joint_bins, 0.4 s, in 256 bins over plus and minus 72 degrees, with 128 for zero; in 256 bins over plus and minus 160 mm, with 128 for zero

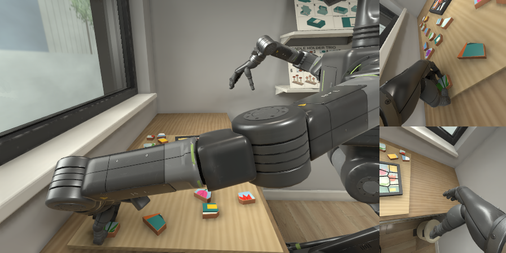R joints 128 80 -101 131 -104 88 -116, 393 -335 256, -1 0 -100, 97 -26 -1, 96, tips 15 -12 123, 21 106 124, 4 106 125, -13 107 122, -28 104 102. L joints 79 50 -87 36 131 -69 -101, 584 467 20, 18 6 -98, -33 94 0, 18, tips 17 -24 106, 17 -70 108, 7 -43 74, -10 -40 66, -21 -39 59. Torso joints 259. Base. Camera 254 754 395, 35 -88 -31, -93 -36 -3

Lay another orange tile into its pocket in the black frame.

128 128 128 128 128 128 128 255 128 128 128 128 128 128 128 128 128 128 128 128 128 128 128 129 129 128 129 128 128 129 8 128 128 128 128 131 127 128 128 126 128 128 126 129 128 126 128 128 128 128
